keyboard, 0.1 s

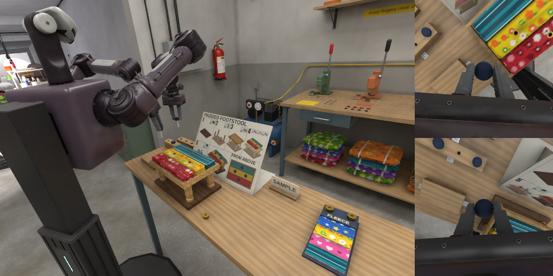R -198 327 1034, 0 100 0, 95 0 -31, 28. L -264 325 906, 20 98 -1, -7 0 -100, 28. Base. Camera 589, -4 41 91, 99 10 0

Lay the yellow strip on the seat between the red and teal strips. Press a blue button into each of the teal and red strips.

R> x13 L> d2 r2 s2 x13
